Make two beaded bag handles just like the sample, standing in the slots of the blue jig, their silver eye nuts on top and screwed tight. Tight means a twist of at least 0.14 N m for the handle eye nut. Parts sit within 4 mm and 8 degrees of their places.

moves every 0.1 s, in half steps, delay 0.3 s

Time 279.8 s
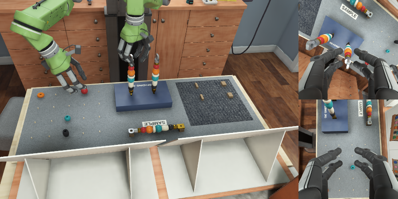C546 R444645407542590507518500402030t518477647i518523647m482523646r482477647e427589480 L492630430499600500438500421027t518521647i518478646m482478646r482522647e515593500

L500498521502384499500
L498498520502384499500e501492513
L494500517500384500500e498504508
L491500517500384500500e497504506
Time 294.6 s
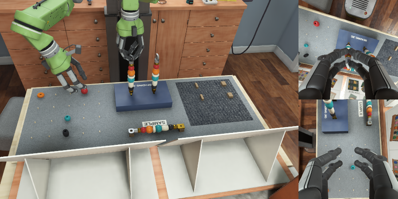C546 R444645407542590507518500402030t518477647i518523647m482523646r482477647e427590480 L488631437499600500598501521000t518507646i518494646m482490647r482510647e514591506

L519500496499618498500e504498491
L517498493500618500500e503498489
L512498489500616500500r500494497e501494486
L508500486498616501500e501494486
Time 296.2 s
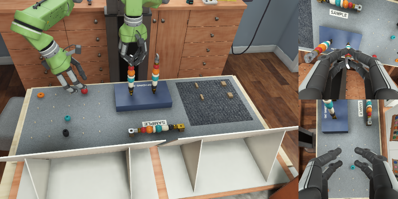C546 R444645407542590507518500402030t518477647i518523647m482523646r482477647e427589480 L491631428500600501406500466000t518507646i518494646m482490647r482510647e513592498

Lt500506500i500494500m500498499r500502499
Lt500513501i500487501m500490500r500509500
Lt500514501i500485501m500488500r500511500
Lr500510500
Lt500504500
hold
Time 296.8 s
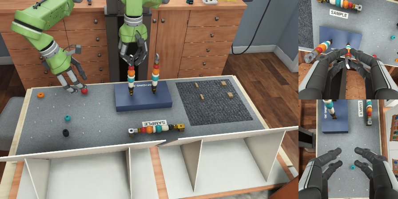C546 R444645407542590507518500402030t518477647i518523647m482523646r482477647e427589480 L491631428500600500406500466014t518516647i518486646m482485646r482514646e513592498

hold
hold
hold
L504498507498474501500
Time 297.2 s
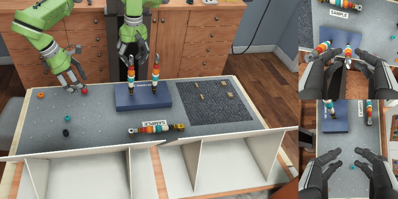C546 R444645407542590507518500402030t518477647i518523647m482523646r482477647e427589480 L491631428500600500406500466028t518522647i518478647m482478647r482522646e513592498

L510498510500428500500
L515500514500396500500
L515498517500386500500
L511498519500384500500
L507498519500382500500e505488513
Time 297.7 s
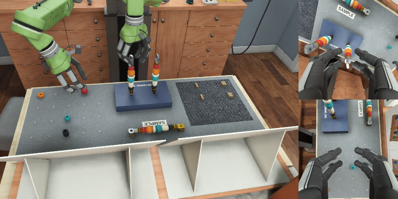C546 R444645407542590507518500402030t518477647i518523647m482523646r482477647e427589480 L492631429500600500430500428028t518522647i518478647m482478647r482522646e515590501

L502500520500382500500e502502511
L499498519500384500500e501504509
L497498518503384501500e501502509
L492498518503384501500e498500504
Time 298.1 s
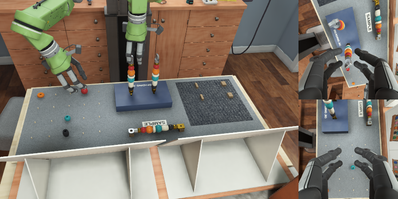C546 R444645407542590507518500402030t518477647i518523647m482523646r482477647e427589480 L493631433500600499509499400028t518522647i518478647m482478647r482522646e516588505

L488500516502384499500e496504505
L486500513500384500500e495504503
L486500508500384500500e495500499
L484498505501382502500e494496497
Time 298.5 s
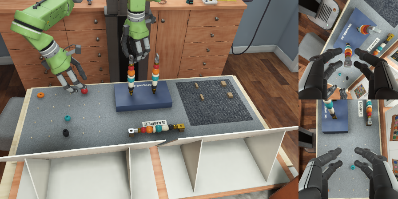C546 R444645407542590507518500402030t518477647i518523647m482523646r482477647e427589480 L491631436500600500581500442028t518522647i518478647m482478647r482522646e516588507

L485498502501384502500e493496492
L486498499500384500500e491498489
L487498494500384500500e490496487
L488498491500382500500e491494484
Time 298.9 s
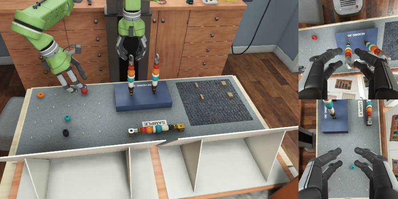C546 R444645407542590507518500402030t518477647i518523647m482523647r482477647e427589480 L488631437500600500597500524028t518522647i518478647m482478647r482522646e514588507

L491498489500382500500e493494483
L495498487498382501500e494496482
L499500487498384501500e497496483
L504498486498384501500e499498482
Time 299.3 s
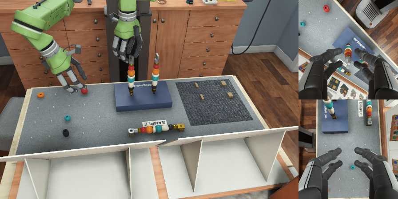C546 R444645407542590507518500402030t518477647i518523647m482523646r482477647e427589480 L485631434500600500545500589028t518522647i518478647m482478647r482522646e512587504

L506498487500384500500e500498484
L509498488500384500500e503498485
L512498489498384501500e505498488
L517500493498384501500e508500493
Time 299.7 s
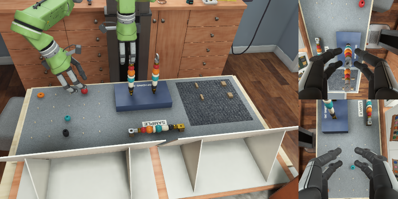C546 R444645407542591507518500402030t518477647i518523647m482523646r482477647e427589480 L485631431500600500461500592028t518522647i518478647m482478647r482522646e512586501

L519498496498382501500e505496493
L518498499500382500500e506498494
L516498500500408500500e504498495
L508498502500456500500
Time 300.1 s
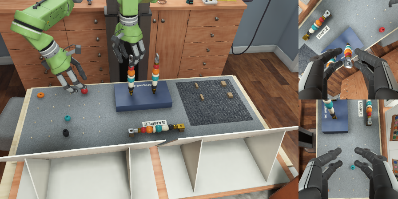C546 R444645407542590507518500402030t518477647i518523647m482523646r482477647e427589480 L488631428500600500405500531028t518522647i518478647m482478647r482522646e513585500

hold
hold
L502498503
Lt500494500i500505500m500505500r500495500
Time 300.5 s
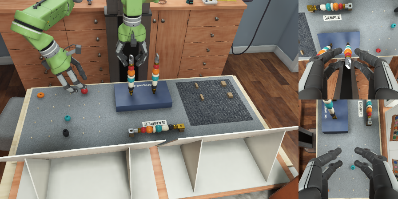C546 R444645407542590507518500402030t518477647i518523647m482523646r482477647e427589480 L489631428499600500401500489028t518522647i518478647m482478647r482522646e513585500

L505498504
Lt500494500i500505500m500505500
L503498505499500498500t500494500i500505500m500506500r500495500
Lt500495500i500505500m500505500r500495500
Lt500495500i500505500m500506500
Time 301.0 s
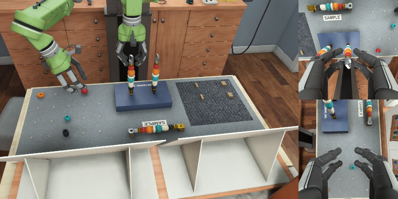C546 R444645407542590507518500402030t518477647i518523647m482523646r482477647e427589480 L490631428500600500401500490019t518517647i518482647m482482647r482519646e514585500

Lt500494500i500505500m500506500r500495500
Lt500495500i500505500m500506500r500495500
Lt500494500i500505500m500501500r500499500
Li500505500r500501500
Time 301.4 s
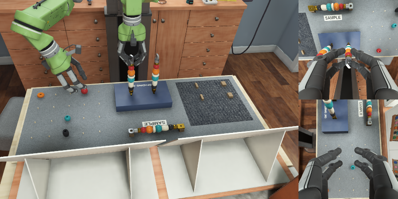C546 R444645407542590507518500402030t518477647i518523647m482523646r482477647e427589480 L490631428500600500401500490008t518511647i518487647m482488647r482514647e513585500

L498500504500526500500i500505500m500500499
L490500503500572500500t500497498i500505498m500508497r500493498
L485498506500604500500i500505497r500492497
L484498509500616500500
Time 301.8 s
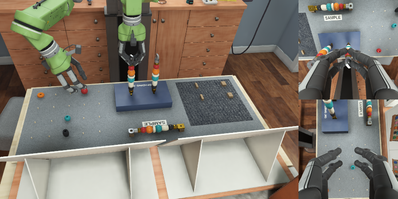C546 R444645407542590507518500402030t518477647i518523647m482523646r482477647e427589480 L490631428500600500400500492000t518505647i518491647m482489647r482514647e513585500

L486498513500618500500
L491498517501616502500m500506498
L495498519501616502500r500494498
L498498520500616500500
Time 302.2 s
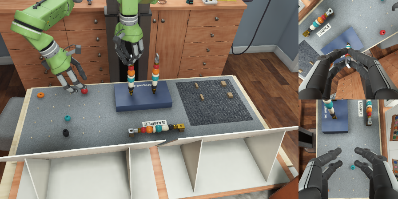C546 R444645407542590507518500402030t518477647i518523647m482523646r482477647e427589480 L486631429501600500422501562000t518505646i518492646m482491647r482512647e512589500

L500498521500616500500
L502498520500616500500
L507500519500618500500
L510498517500616500500i500504498
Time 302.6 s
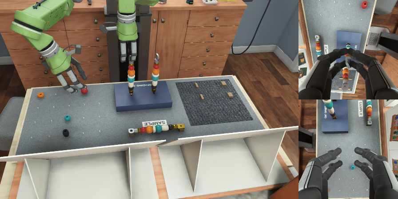C546 R444645407542590507518500402030t518477647i518523647m482523646r482477647e427589480 L485631432500600499496501600000t518505646i518492646m482491647r482512647e511593502

L515498514502616499500
L519498512501616497500
L519500510499616498500
L517498506500616500500
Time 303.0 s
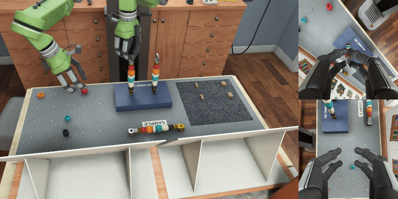C546 R444645407542590507518500402030t518477647i518523647m482523646r482477647e427589480 L486631436500600499573501568000t518505646i518492646m482491647r482512647e512596504

L518498503502618499500i500503498
L518500499502616499500
L518498494500616500500
L516498491500616500500t500498499i500504499
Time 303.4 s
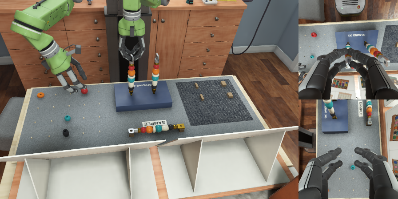C546 R444645407542590507518500402030t518477647i518523647m482523646r482477647e427589480 L490631437500600499599500489000t518505646i518492646m482491647r482512647e514596505

L513500490499618498500
L509500488497618499500
L506498487498618501500
L504498486500616500500
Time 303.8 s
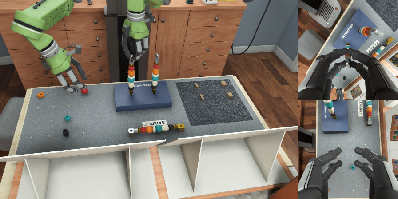C546 R444645407542590507518500402030t518477647i518523647m482523646r482477647e427589480 L493631435500600500556500417000t518505646i518492646m482491647r482512647e515596503

L499498487500616500500
L495498487499618498500
L491498489497618499500
L488498491498616501500
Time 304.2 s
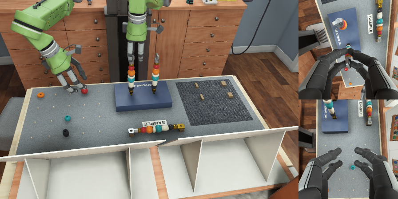C546 R444645407542591507518500402030t518477647i518523647m482523646r482477647e427589480 L493631431500600500474500403000t518505646i518492646m482491647r482512647e515596500

L491498496500590500500
L496498500500546500500
Le505472509
Le506472510
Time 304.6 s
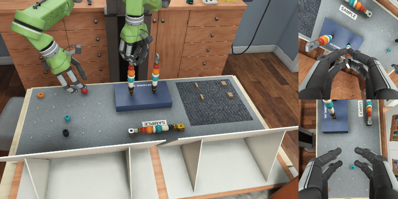C546 R444645407542590507518500402030t518477647i518523647m482523646r482477647e427589480 L491631428500600500410500456000t518505646i518492646m482491647r482512646e513596497

Le506472510
hold
hold
Lt500500499i500502499m500504498r500496499
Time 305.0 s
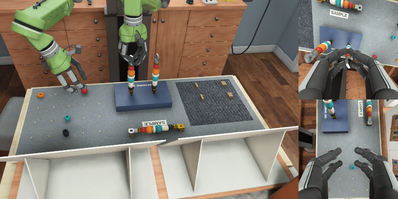C546 R444645407542590507518500402030t518477647i518523647m482523646r482477647e427589480 L491631428500600500406500466000t518505646i518492646m482491647r482512646e513596497

Lt500507500i500495500m500497499r500502499
Lt500515501i500488501m500490500r500508500
Lt500516501i500486501m500488500r500510500
Lm500489500
Lt500504500i500495500m500494500
hold
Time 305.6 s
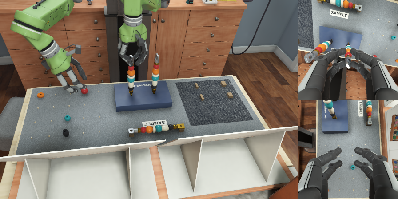C546 R444645407542590507518500402030t518477647i518523647m482523646r482477647e427589480 L491631428500600500406500466019t518518647i518483647m482484646r482518646e513596497

hold
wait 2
L506498506498474501500
L512498509498428501500
L515500514500396500500
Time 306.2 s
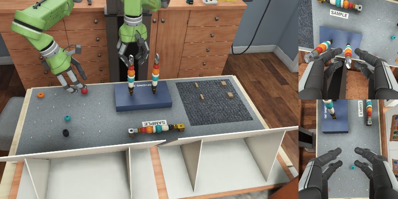C546 R444645407542590507518500402030t518477647i518523647m482523646r482477647e427589480 L491631428500600500406500466028t518522647i518478647m482478646r482522647e513596497

L515500517501386502500
L511498519500384500500
L507498519500382500500
L502498520500384500500
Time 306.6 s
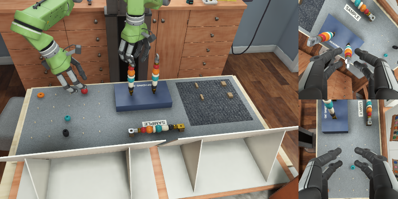C546 R444645407542590507518500402030t518477647i518523647m482523646r482477647e427589480 L493631430500600500447500415028t518522647i518478647m482478646r482522647e515593501

L500500521500384500500
L496500521501384502500e501488513
L492498518501384502500e500498507
L489498513500384500500e495502503
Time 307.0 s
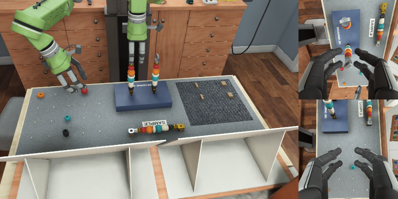C546 R444645407542590507518500402030t518477647i518523647m482523646r482477647e427589480 L493631434500600499530499405028t518522647i518478647m482478646r482522647e516589506

L488500511500384500500e493500500
L486498508501384502500e494500497
L485498506501382502500e493498495
L485498502500382500500e491496492
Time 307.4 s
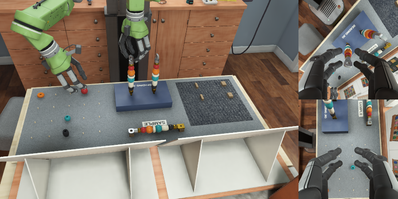C546 R444645407542590507518500402030t518477647i518523647m482523646r482477647e427589480 L491631437500600499592499460028t518522647i518478647m482478646r482522647e515589508

L485500497500384500500e491496489
L485500495498384501500e492496486
L488498491499384503500e491496484
L492498491501382502500e492494482
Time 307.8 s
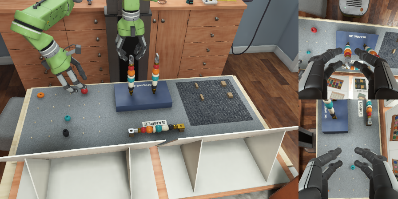C546 R444645407542590507518500402030t518477647i518523647m482523646r482477647e427589480 L487631436501600500590500544028t518522647i518478647m482478646r482522647e514588507

L496498489500384500500e494494482
L499498487498384501500e494496482
L503498485498384501500e497496483
L505498485498382501500e499496482
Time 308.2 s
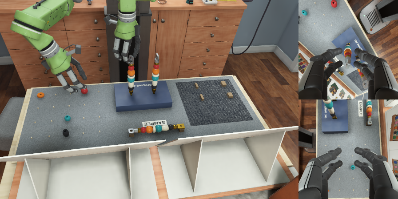C546 R444645407542591507518500402030t518477647i518523647m482523646r482477647e427589480 L485631434500600500525499597028t518522647i518478647m482478646r482522647e512587504

L509498488498384501500e501498486
L513498490498382501500e503500489
L517498493500384500500e504498491
L519498496500384500500e505500493
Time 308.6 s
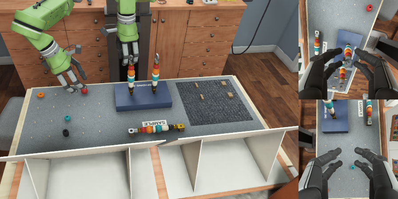C546 R444645407542590507518500402030t518477647i518523647m482523646r482477647e427589480 L485631430500600500443500582028t518522647i518478647m482478646r482522647e512586501

Re500502496 L520498498500384500500e508492498
L514498501498408501500
L508498502497454499500
hold
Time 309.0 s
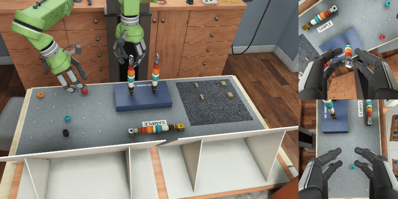C546 R444645407542590507518500402030t518477647i518523647m482523646r482477647e427589480 L489631428500600500401500510028t518522647i518478647m482478646r482522647e513585500

L502498503500500500500
hold
hold
Lt500494500i500506500m500505500r500495500
Le498506492
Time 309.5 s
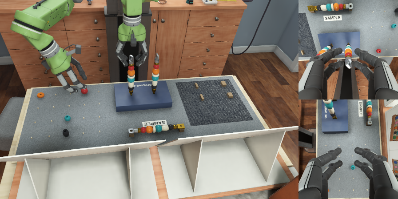C546 R444645407542590507518500402030t518477647i518523647m482523646r482477647e427589480 L490631428500600499401500490028t518522647i518478647m482478646r482522647e514584501

Lt500494500i500506500r500495500
L501498502t500494500i500506500m500505500r500495500
Lt500494500i500506500m500505500r500495500
Lt500494500i500506500r500495500
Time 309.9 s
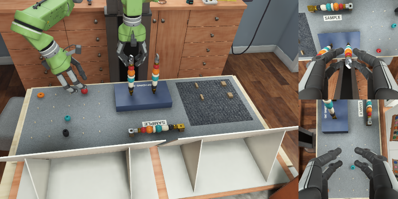C546 R444645407542590507518500402030t518477647i518523647m482523646r482477647e427590480 L490631428500600500401500490017t518516647i518483647m482482646r482518647e514585500

Lt500494500i500506500m500505500r500495500
Lt500494500i500506500m500505500r500495500
Lt500495500i500506500m500500499r500500499
L502500503501504502500t500497498i500505497m500505497r500494497
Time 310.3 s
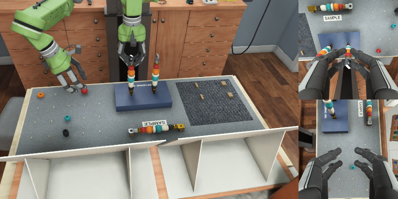C546 R444645407542590507518500402030t518477647i518523647m482523646r482477647e427590480 L490631428500600500401500490003t518509647i518490647m482486647r482513647e514585500

L498500504500524500500t500495496i500509494m500510495r500489495
L495498503500546500500t500498498i500504497m500505499r500494498
L493498504500556500500m500504499
L496498505500546500500i500503499
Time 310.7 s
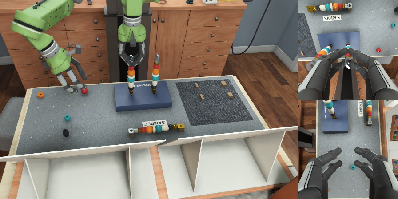C546 R444645407542590507518500402030t518477647i518523647m482523646r482477647e427590480 L489631428500600500400500497000t518506646i518494646m482488646r482511646e513585500

L505498504500486500500e500502496
L511498503500436500500
L506498503500480500500
L493498504500558500500
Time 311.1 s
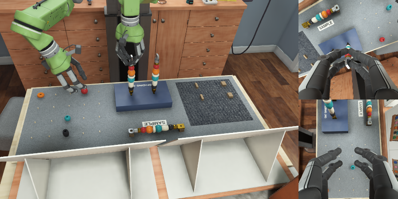C546 R444645407542590507518500402030t518477647i518523647m482523646r482477647e427590480 L488631428500600500402500518000t518506646i518493646m482489646r482510646e513586500

L486498508500598500500
L485498511500606500500
L489498513498606501500
L492500514501608502500
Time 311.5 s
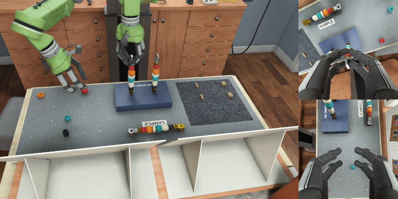C546 R444645407542591507518500402030t518477647i518523647m482523646r482477647e427590480 L487631428500600500408500539000t518506646i518493646m482489646r482510646e512586500

L496500516500608500500e497506502
Re500500496 L497498518500606500500e501498509
L499498519500596500500e501500509
Re500504496 L502500515500584500500e502500508
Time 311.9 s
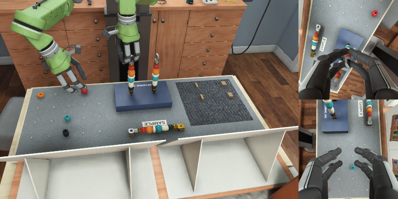C546 R444645407542590507518500402030t518477647i518523647m482523646r482477647e427589480 L485631431500600500463500593000t518506646i518493646m482489646r482510646e511589501

L503500512500570500500e502502503
Re500494496 L504498511500558500500
L505498509500544500500
L504500507501532502500
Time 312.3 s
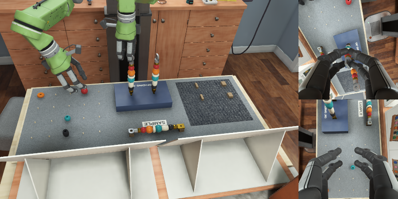C546 R444645407542590507518500402030t518477647i518523647m482523646r482477647e427590480 L485631434500600500525500597000t518506646i518493646m482489646r482511646e512590503

hold
L502500503500506500500
hold
hold
